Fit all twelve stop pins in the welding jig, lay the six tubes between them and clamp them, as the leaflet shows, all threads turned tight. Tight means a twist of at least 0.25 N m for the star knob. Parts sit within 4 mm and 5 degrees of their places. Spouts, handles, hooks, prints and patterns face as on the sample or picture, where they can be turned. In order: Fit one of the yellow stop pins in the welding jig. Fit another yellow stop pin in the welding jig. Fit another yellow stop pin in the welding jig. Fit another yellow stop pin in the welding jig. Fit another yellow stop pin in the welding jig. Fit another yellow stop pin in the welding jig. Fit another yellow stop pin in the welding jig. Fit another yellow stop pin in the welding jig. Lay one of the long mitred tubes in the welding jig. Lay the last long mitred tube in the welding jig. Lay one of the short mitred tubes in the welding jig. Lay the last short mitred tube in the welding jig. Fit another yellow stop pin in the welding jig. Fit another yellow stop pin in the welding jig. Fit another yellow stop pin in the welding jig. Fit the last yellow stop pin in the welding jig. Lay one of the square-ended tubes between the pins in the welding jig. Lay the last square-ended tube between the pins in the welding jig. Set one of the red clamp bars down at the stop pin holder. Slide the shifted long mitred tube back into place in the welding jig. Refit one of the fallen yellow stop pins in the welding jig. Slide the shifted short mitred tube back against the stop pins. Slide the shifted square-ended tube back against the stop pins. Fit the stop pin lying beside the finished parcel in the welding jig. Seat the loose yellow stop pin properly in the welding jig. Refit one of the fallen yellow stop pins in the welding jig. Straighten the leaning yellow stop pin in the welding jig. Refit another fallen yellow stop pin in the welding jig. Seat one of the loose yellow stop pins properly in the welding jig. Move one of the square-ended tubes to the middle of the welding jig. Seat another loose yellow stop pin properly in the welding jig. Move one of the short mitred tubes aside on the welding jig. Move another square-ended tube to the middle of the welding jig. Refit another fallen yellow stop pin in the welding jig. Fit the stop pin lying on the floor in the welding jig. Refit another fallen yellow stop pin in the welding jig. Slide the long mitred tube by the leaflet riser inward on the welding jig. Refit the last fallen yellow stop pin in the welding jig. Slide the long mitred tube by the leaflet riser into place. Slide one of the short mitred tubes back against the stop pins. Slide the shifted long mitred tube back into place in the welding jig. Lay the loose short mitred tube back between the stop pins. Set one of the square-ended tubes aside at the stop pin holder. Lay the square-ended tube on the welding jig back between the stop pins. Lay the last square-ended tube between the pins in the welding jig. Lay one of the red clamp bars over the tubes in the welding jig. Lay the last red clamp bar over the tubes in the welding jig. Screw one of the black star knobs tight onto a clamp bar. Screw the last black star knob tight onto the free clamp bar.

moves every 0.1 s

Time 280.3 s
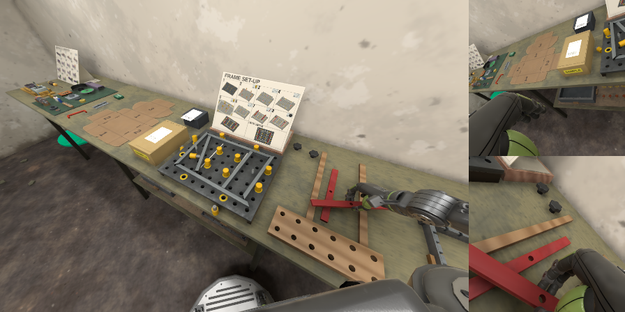C545 R608632319494600502507498600019t515531623i523565625m506565625r490544555l478542551e631544234 L382554281500600499517499401096t515512623i521394624m504394625r487393622l472396602e373544194 E490545

R499498501
hold
R498498501
hold
hold
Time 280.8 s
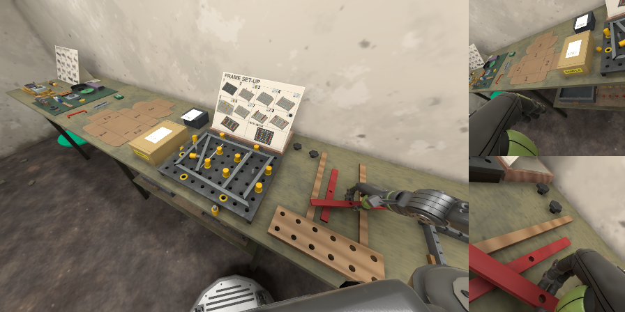C545 R608632320494600502507498600019t515531623i523565625m506565625r490544555l478542551e631544234 L382554281500600499517499401096t515512623i521394624m504394625r487393622l472396602e373544194 E490545

hold
R499501500501501500500
R499504500
R499507500501502500500
R499507500
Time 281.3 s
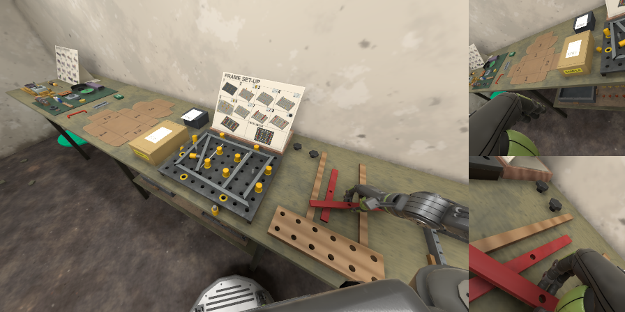C545 R608635320495600504509497600019t514531623i523565625m506565625r490544555l478542551e631546234 L382554281500600499517499401096t515512623i521394624m504394625r487393622l472396602e373544194 E490545

R499505500500501500500
R499502500
R500500500
hold
hold
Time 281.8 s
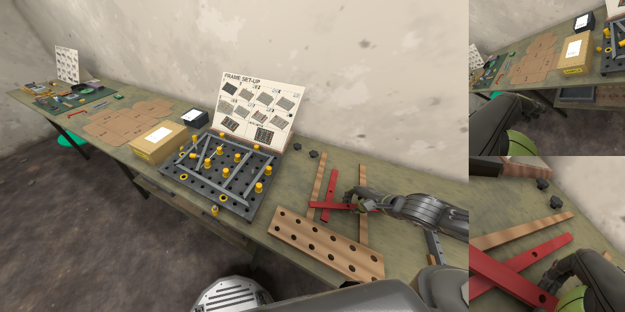C545 R608637319495600504510497599019t514531623i523565625m506565625r490544555l478542551e632547235 L382554281500600499517499401096t515512623i521394624m504394625r487393622l472396602e373544194 E490545

R499498500
R499499500t502522492i499488496m500489496
Rt501508498i500496499m500496499
R499499500t500499500i500501500m500501500
Rt500497500i500503500m500503500
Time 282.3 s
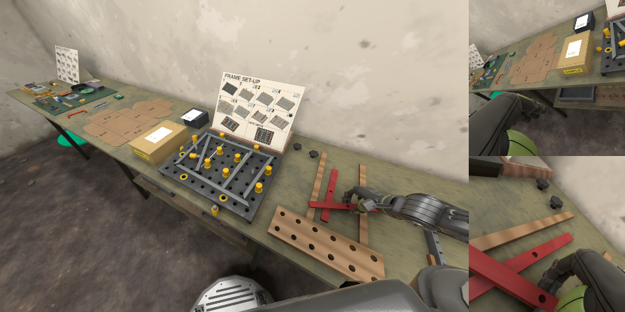C545 R608637320495600504510497599021t515530624i523566625m506566625r490544555l478542551e632547235 L382554281500600499517499401096t515512623i521394624m504394625r487393622l472396602e373544194 E490545

Rt500496500i499505500m500505500
hold
Rt500496500i500501500m500501500r500499501l500499501
Ri501500500r500499502l501498504
R500498500t500497500m500499500r500498506l500499503
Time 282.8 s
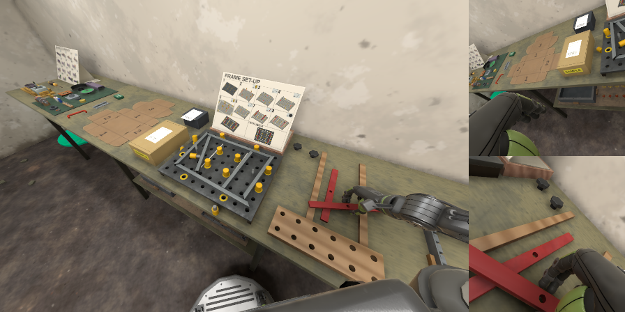C545 R608637319495600504510497599030t514525624i523570625m506570625r490542557l478541553e632547235 L382554281500600499517499401096t515512623i521394624m504394625r487393622l472396602e373544194 E490545

R500491500r500499504l501498505
R500482501t501499501r500498506l500500503
R498469501m500501500r500499505l500500503
R495459502r500499505l500500502e496486485
R486456505500502500500r500500502e497491489
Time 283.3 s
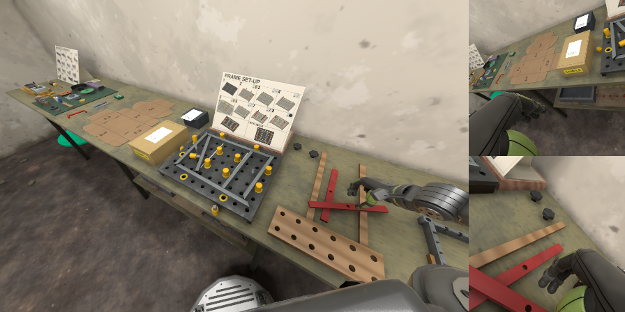C545 R607622320495600504510497599032t515523625i524570625m506571625r490540565l478540558e630542230 L382554281500600499517499401096t515512623i521394624m504394625r487393622l472396602e373544194 E490545

R476461510500503500500r500500501l501499502e500500501
R464472515499503499500
R454484519499504499500
R448493521499505500500
R448497522500505500500
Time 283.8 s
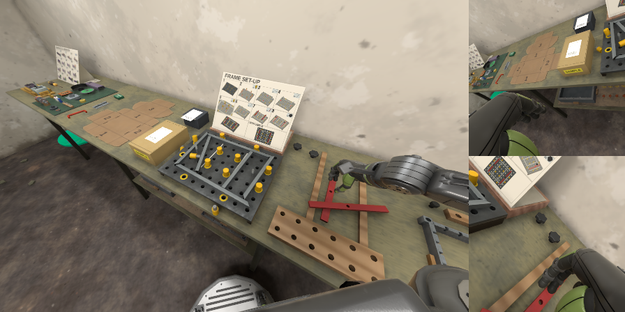C545 R587612327496600503517498599032t515523625i524570625m506571625r490540566l479539559e632547243 L382554281500600499517499401096t515512623i521394624m504394625r487393622l472396602e373544194 E490545

R447500521500505499500
R446500520499506499500
R447499518499506499500
R447499517500505500500
R445500515500505500500e463519566
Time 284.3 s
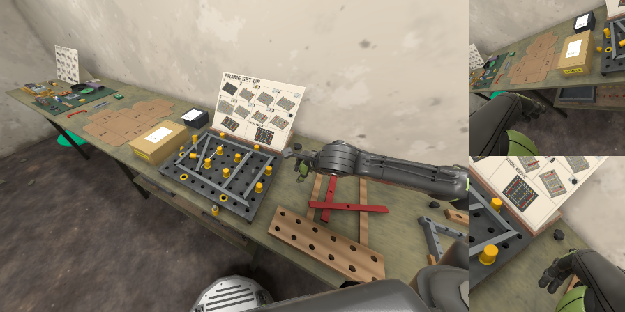C545 R559612337497600503526498596032t515523625i524570625m506571625r490540566l479539559e624561279 L382554281500600499517499401096t515512623i521394624m504394625r487393622l472396602e373544193 E490545

R444500513499505499500
R445499511499505499500
R444500509499506500500
R444500506499506500500
R443500504499505499500e440501539
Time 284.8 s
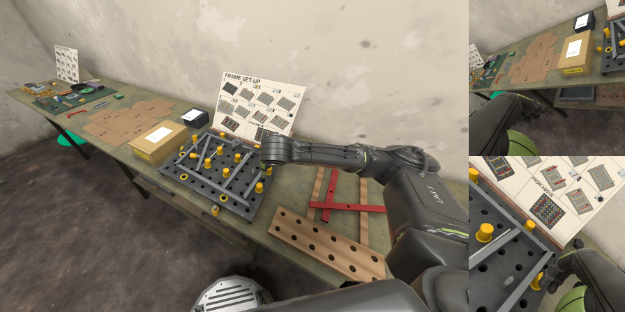C545 R526612343498600501537500593032t515523625i524570625m506571625r490540566l479539559e597569308 L382554281500600499517499401096t515512623i521394624m504394625r487393622l472396602e373544193 E490545

R444499501500505499500e440486534
R444498499500506500500e438475529
R444499497499506500500e436474522
R444499496499506500500e435473515
R445499496500505500500e436471509
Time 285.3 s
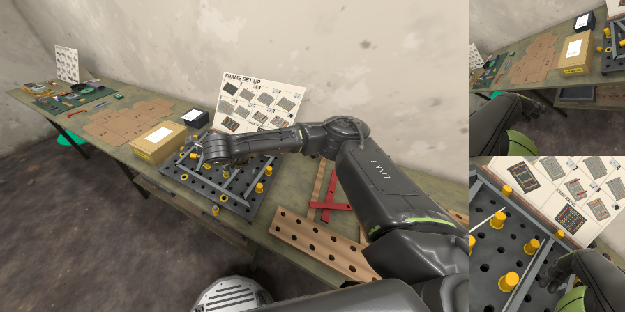C545 R496612343500600500548500588032t515523625i524570625m506571625r490540566l479539559e564558322 L383555281500600499517499401096t515512623i521394624m504394625r487393622l472396602e374544193 E490545

R447501496500505500500e439479502
R453508496500505500500e446496498
R462516496499504500500e457508495
R478521498
R491519499500501501500
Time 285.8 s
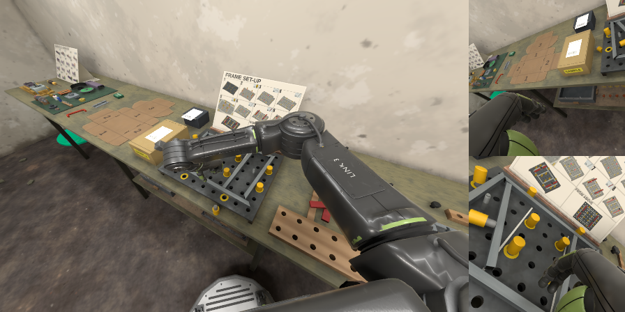C545 R477619342501600499553501585032t515523625i524570625m506571625r490540566l479539559e539555322 L383554281500600499517499401096t515512623i521394624m504394625r487393622l472396602e374544194 E490545

R500511499
R501503499
hold
hold
hold
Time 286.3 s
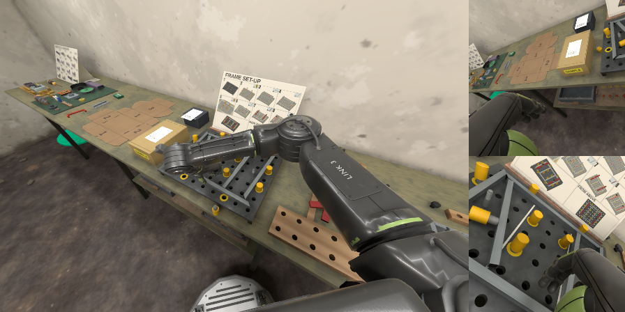C545 R476621342500600499554501584032t515523625i524570625m506571625r490540566l479539559e538557322 L383554281500600499517499401096t515512623i521394624m504394625r487393622l472396602e374544194 E490545

hold
R503499499
R503499498
hold
hold
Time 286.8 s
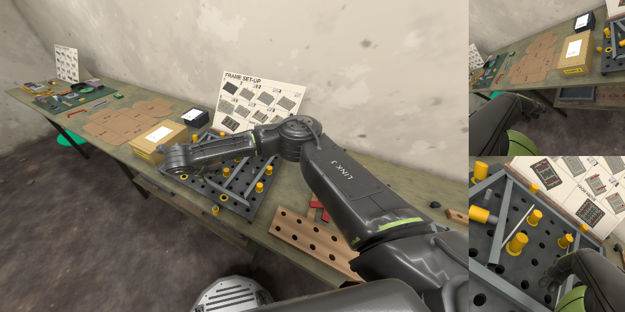C545 R477621341500600499554501584032t515523625i524570625m506571625r490540566l479539559e538557322 L383554281500600499517499401096t515512623i521394624m504394625r487393622l472396602e374544194 E490545

hold
R501503499t500504499i500499500m500499500
R502508499t501513497i499494499m500495499r500500498l500500499
R502512500t500505499i500498500m500498500r499500500l500500501
R501514500t501512497i499494499m500494498r500500498l500500499
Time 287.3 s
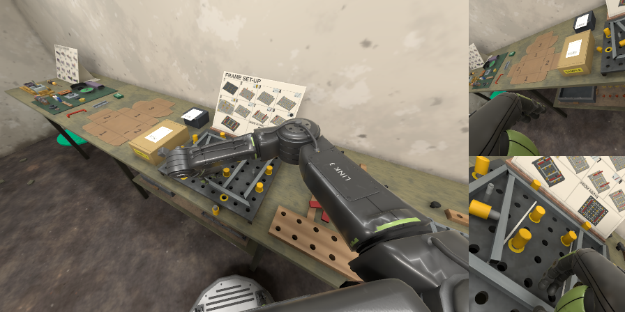C545 R477625342500600499554501584021t516531623i523567625m506568625r490540565l479539559e538559322 L383554281500600499517499401096t515512623i521394624m504394625r487393622l472396602e374544194 E490545

R501513499t500499501i501500500m500499500r500500501l500500501
R501510499t500507499i500495499m500495499r500500498l500500498
R501505499t499492502i501502500m500501501r500500501l500500501
Rt499492502i500502501r500500501
Rt499491502
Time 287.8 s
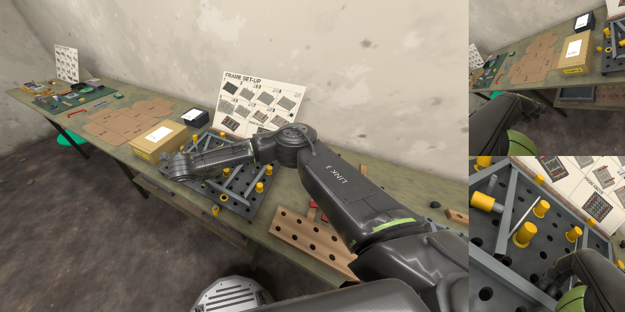C545 R477629341500600499554501584023t515528624i524566625m506566625r490540565l478539559e538562321 L383554281500600499517499401096t515512623i521394624m504394625r487393622l472396602e374544194 E490545

Rt500496501
Rt500507500i500495500m500496501
Ri500494500
Rm500495500
Rt500506500i500496500m500494500
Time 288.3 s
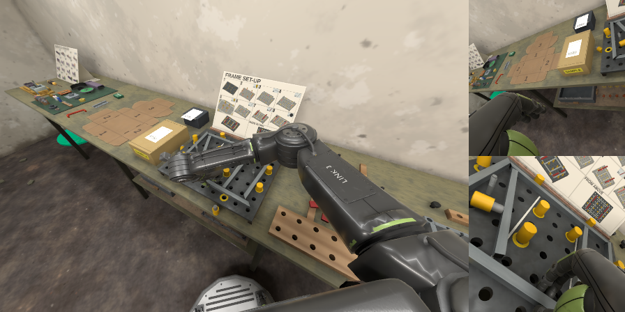C545 R477629341500600499554501584014t515533625i524562626m506562626r490540566l478539560e538562321 L383554281500600499517499401096t515512623i521394624m504394625r487393622l472396602e374544194 E490545

Rt500505500i500500499m500494500
Rt500502499i500498499m500499499
Rt501508497i499495499m500497498r500500499l501500499
Rt502515494i499492498m500494496r500500497l501500497
Rt502518493i499491497m499492496
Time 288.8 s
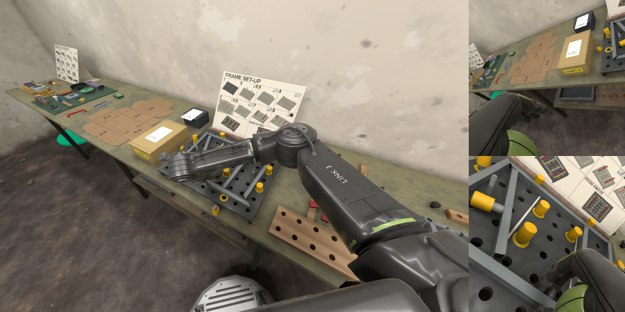C545 R477629341500600499554501584010t515535624i524560625m507560625r490540564l479539558e538562321 L383554281500600499517499401096t515512623i521394624m504394625r487393622l472396602e374544194 E490545

R499499500500499500500t502517494r500500497
R496498500m499492496r500500497l501500497
R494498500500498500500
R494498500r500500497
R495498501501498500500m500492497r500500497l500500498
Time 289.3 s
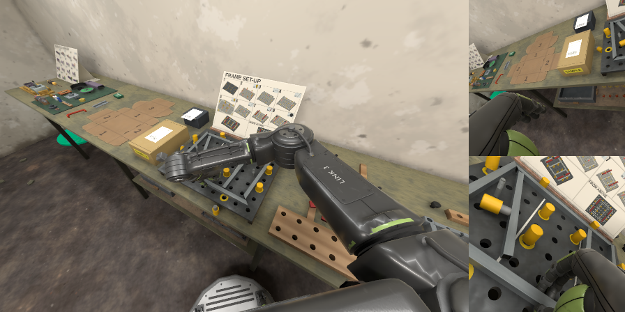C545 R474629342500600499552501586010t515535624i524560625m506560625r491540560l480539555e536562321 L383554281500600499517499401096t515512623i521394624m504394625r487393622l472396602e374544194 E490545

R495498502
R497499503500499500500
R499499504r499501498l500501498
R500499502500499501500
hold
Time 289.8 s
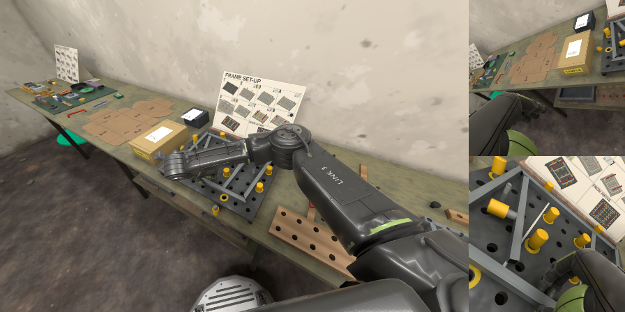C545 R472629344500600499550501587010t515535624i524560625m506560625r490541557l479540552e535562320 L383554281500600499517499401096t515512623i521394624m504394625r487393622l472396602e374544194 E490545

R501499499500500500500
Rr500502499l500501499
hold
Rt501513496i499494498m500494497r500501500
Rt500504499i499498499m500498499r500499500l500499500
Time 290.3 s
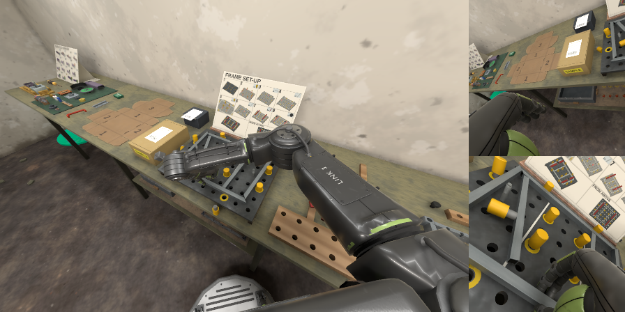C545 R472629343500600499550501587010t515535624i524560625m506560625r490542556l478541551e534562320 L383554281500600499517499401096t515512623i521394624m504394625r487393622l472396602e374544194 E490545

Rt500499500i500501500m500501500l500499501
Rt500497500i500503500m500503500r500499500
Rt500495500i500505500m500505500
Rt500487500i500512500m500512500r500498503l500500503
Rt500489500i500509500m500509500r500499506l501499503
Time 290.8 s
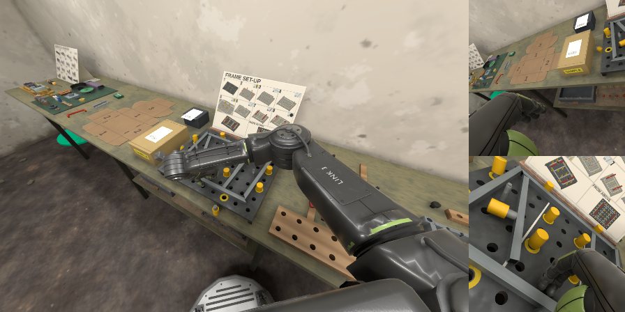C545 R472629343500600499550501587028t515526625i524569625m507569625r490540558l478540553e534562320 L383554281500600499517499401096t515512623i521394624m504394625r487393622l472396602e374544194 E490545

Rt500493500l501499506
Rr500500504
Rl500500504
R501497500r500500502
R501490500r500500502
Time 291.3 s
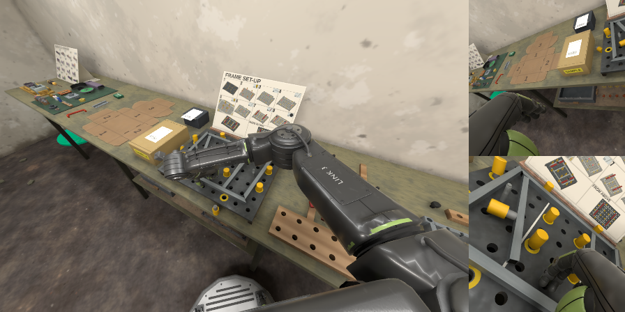C545 R472629344500600499550501587035t515521624i524572625m507572625r490539563l478539559e534562320 L383554281500600499517499401096t515512623i521394624m504394625r487393622l472396602e374544194 E490545

R502482499500499500500e499488501
R502472497499496498500r500501502e502479502
R502466495498493496500 Le500501499
R503474491497489494500
R503483490497486492500
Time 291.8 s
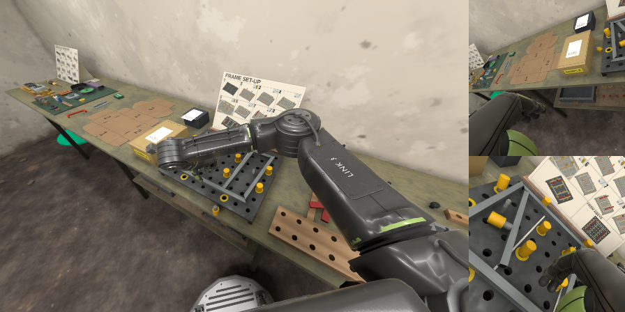C545 R473616341507600496539501592035t515522624i524572625m507572625r490540566l478539559e536553321 L383554281501600499517499401096t515512623i521394624m504394625r487393622l472396602e374544194 E490545

R505494488496484490500
R504495489497484490500
R504497488498484490500
R504498487498484489500
R504499487499484489500
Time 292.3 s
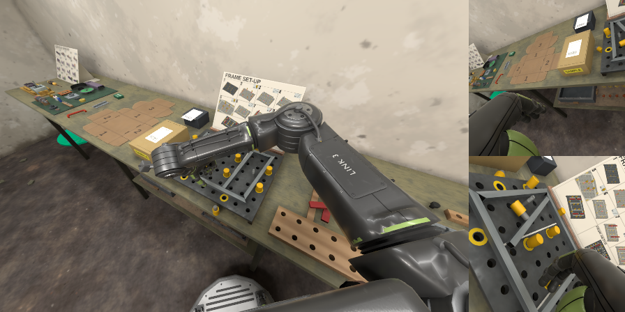C545 R476614335527596497510501600035t515522624i524572625m507572625r490540566l478539559e535549321 L383554281500600499517499401096t515512623i521394624m504394625r487393622l472396602e374544194 E490545

R504500488499484490500
R504500488500484490500e496503499
R504500487501484490500e497508500 Le501499499
R504500486501484490500e498511500
R505499487502484490500e498515501
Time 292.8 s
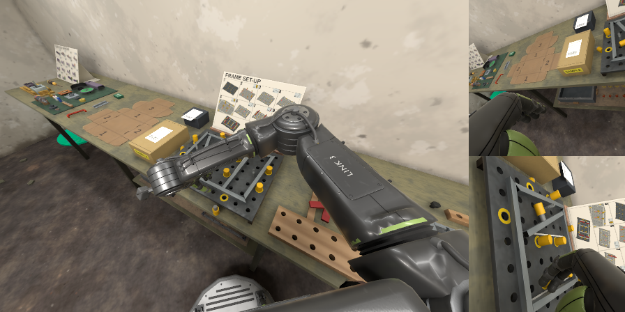C545 R478614330543590507483501598035t515522624i524572625m507572625r490540566l478539559e534550321 L383554281500600499517499401096t515512623i521394624m504394625r487393622l472396602e374544194 E490545

R505500487503484490500e497515499
R505500487503484490500e497512499
R505501486503484490500e498514499
R505502486504484490500e500520499
R505502486505484491500e499520498
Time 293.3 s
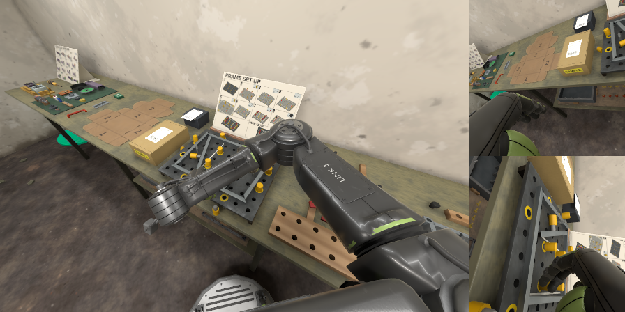C545 R480615323554579529451501587035t515522624i524572625m507572625r490540566l478539559e534559321 L383554281501600499517499401096t515512623i521394624m504394625r487393622l472396602e374544194 E490545

R506503487506485492500e497511498
R506506487506485492500e495504498
R506508486506484492500e494501498
R506513486507484492500e495506498
R506518488507486493500e495512497
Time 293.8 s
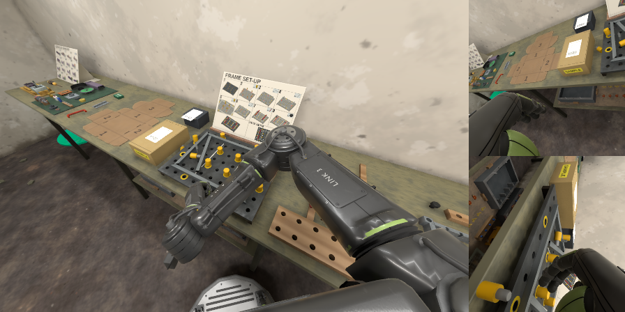C545 R483619317553565554428500570035t515522624i524572625m507572625r490540566l478539559e533563320 L383554281501600499517499401096t515512623i521394624m504394625r487393622l472396602e374544194 E490545

R504520491505490495500e497516497
R503518495502494498500e500517497
R502511498e501512498
R501504499500500500500e500506499
hold
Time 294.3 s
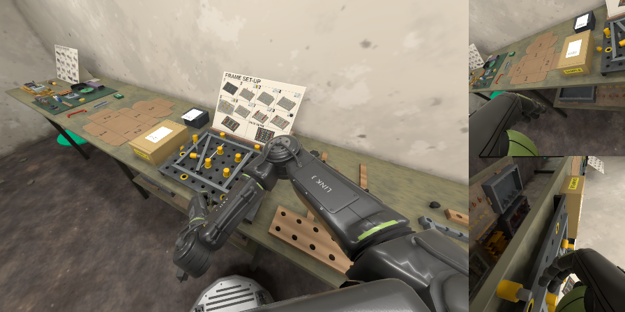C545 R483625316551562560423501564035t515522624i524572625m507572625r490540566l478539559e532570319 L383554281500600499517499401096t515512623i521394624m504394625r487393622l472396602e374544194 E490545

hold
R502503499500497500500
R502508499500494500500e506507500
R502512499500492500500e511513500
R502515499500492500500
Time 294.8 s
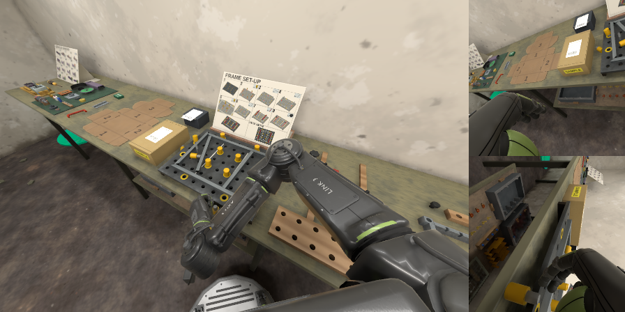C545 R483630315545562564418501557035t515522624i524572625m507572625r490540566l478539559e535572319 L383554281500600499517499401096t515512623i521394624m504394625r487393622l472396602e374544194 E490545

R502516500500495500500
R501516500500498501500
R500515499
R501513499
R501507499
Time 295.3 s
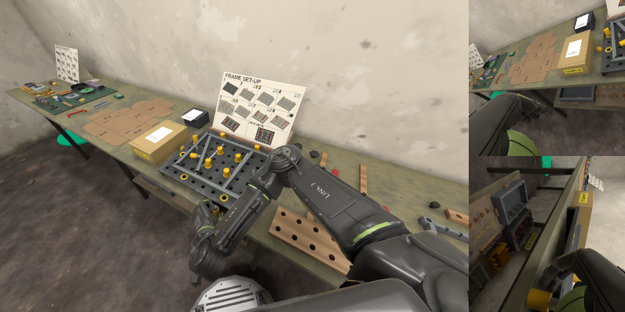C545 R483638315543562566416500555035t515522624i524572625m507572625r490540566l478539559e536577318 L383554281500600499517499401096t515512623i521394624m504394625r487393622l472396602e374544194 E490545

R501502500
hold
hold
Rt500506500i500495500m500494500
Rt500512500i500489500m500488500
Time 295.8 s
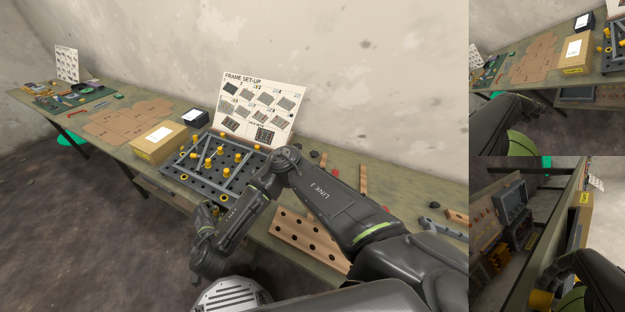C545 R483638315543562566416500555030t515524625i524569625m507569625r490540566l478539559e536577318 L383554281500600499517499401096t515512623i521394624m504394625r487393622l472396602e374544194 E490545

Rt500512500i500489500m500488500
Rt500503499i499499500m500499499
Rt501508497i499500499m499498498r500500498l501500499
Rt502516494i499497498m499495496r500500497l501500497
Rt502516495i499494498m499493497
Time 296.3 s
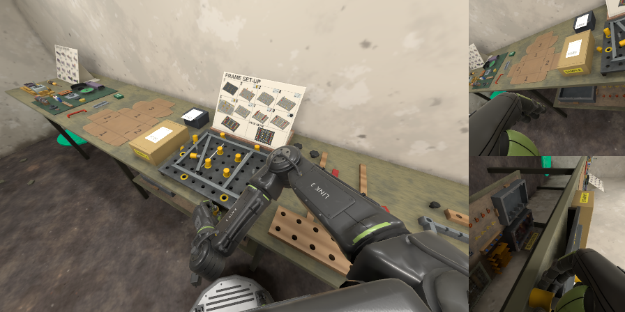C545 R483638315543562566416500555019t515531624i524566625m506565625r490540564l479539557e536577318 L383554281500600499517499401096t515512623i521394624m504394625r487393622l472396602e374544194 E490545

R501497499i499492498m500491497r500500497
R501495499r500500497l500500498
R501494500t500514496l500500498
R501494500r500500497l500501498
hold
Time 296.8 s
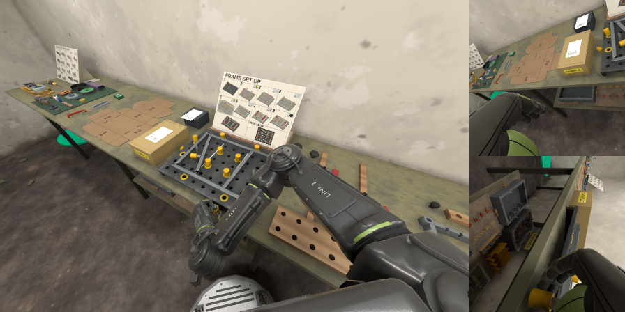C545 R483636315543562566416500555019t515531624i524565625m507565625r490540560l479540554e536576318 L383554281500600499517499401096t515512623i521394624m504394625r487393622l472396602e374544194 E490545

Rr500501497l500501498
hold
hold
R501491499r499501498l500501498
R501483499
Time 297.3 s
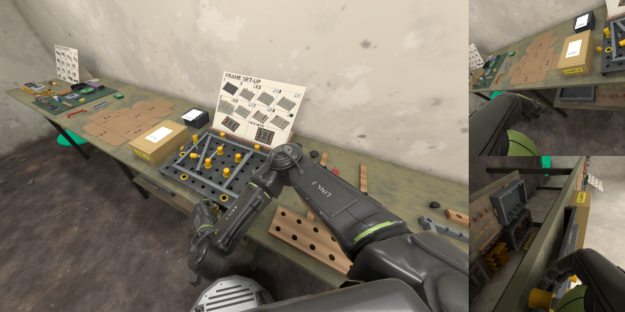C545 R483634315543562566416500554019t515530624i524565625m507565625r490541557l478541552e537576318 L383554281500600499517499401096t515512623i521394624m504394625r487393622l472396602e374544194 E490545

R501477500e499485504
R501474500r500502499
R500472499
R501472500499500500500
R502474507496501502500
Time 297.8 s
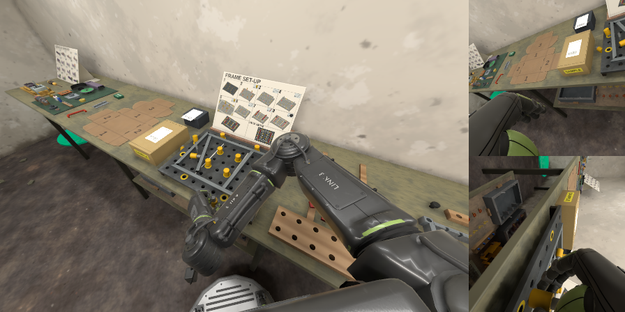C545 R483620316543563565416501554019t515530624i524565625m507565625r490543556l478542551e538568320 L383554281500600499517499401096t515512623i521394624m504394625r487393622l472396602e374544194 E490545

R504478514492502505500
R505485519488503508500
R505492524486504510500
R505496525485504511500e539496502
R506497525485504512500e540496500
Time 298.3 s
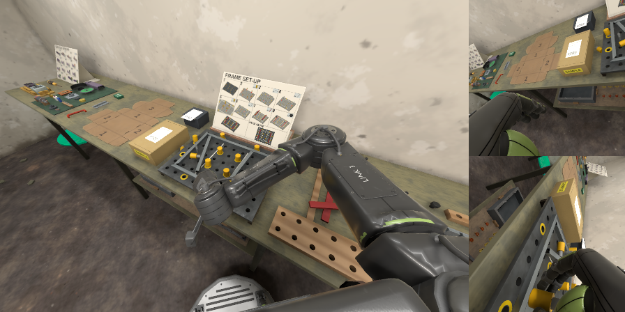C545 R485616326534583545420501560019t515530624i524564625m507565625r490543556l478542551e555564323 L383554281500600499517499401096t515512623i521394624m504394625r487393622l472396602e374544193 E490545

R506497525486504512500
R506497525486504512500
R506497525486504512500
R506498525486504512500
R506498525486504512500
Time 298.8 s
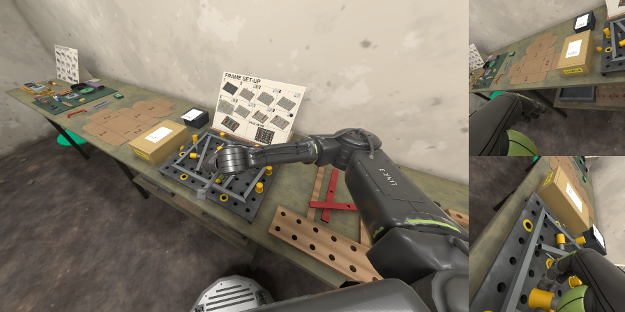C545 R487616339517597518424501566019t515530624i524564625m507565625r490543556l478542551e573565320 L383554281500600499517499401096t515512623i521394624m504394625r487393622l472396602e374544193 E490545

R507498524486504513500
R507498525486504513500
R507499525487504513500
R506499524487504513500
R507499524487504513500t500514496
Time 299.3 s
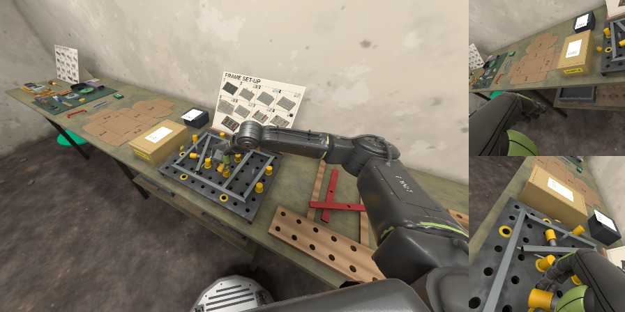C545 R489616351496600495429501570019t515530624i524564625m507565625r490543556l478542551e582568316 L383554281500600499517499401096t515512623i521394624m504394625r487393622l472396602e374544193 E490545

R507499524488504514500
R507499524488504514500
R507500524488504514500e501507498
R506499524488504514500
R507499524488504514500
